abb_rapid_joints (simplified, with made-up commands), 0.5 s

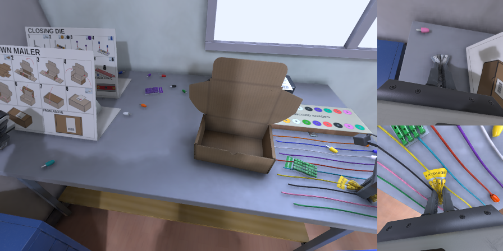R joints 102 82 -127 97 89 -65 -34, 365 -465 13, 0 0 -100, 75 -66 0, 13. L joints 55 59 -67 47 35 -58 82, 489 700 17, 17 69 -70, 97 -24 0, 11. Torso joints 348. Base. Head 2 43. Camera 122 3 466, 73 3 -68, 4 -100 0
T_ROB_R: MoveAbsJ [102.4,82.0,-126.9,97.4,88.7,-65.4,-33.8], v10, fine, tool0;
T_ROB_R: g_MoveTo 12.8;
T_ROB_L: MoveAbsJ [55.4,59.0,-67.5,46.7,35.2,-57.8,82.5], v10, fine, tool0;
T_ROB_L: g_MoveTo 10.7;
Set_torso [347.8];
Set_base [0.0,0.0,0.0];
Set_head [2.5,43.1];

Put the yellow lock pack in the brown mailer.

T_ROB_R: MoveAbsJ [109.2,86.2,-120.2,101.1,89.2,-79.0,-34.2], v150, fine, tool0;
T_ROB_R: g_MoveTo 8.1;
T_ROB_L: MoveAbsJ [61.8,64.6,-68.4,55.0,37.8,-65.3,79.1], v150, fine, tool0;
T_ROB_L: g_MoveTo 7.9;
Set_base [0.0,0.1,0.0];
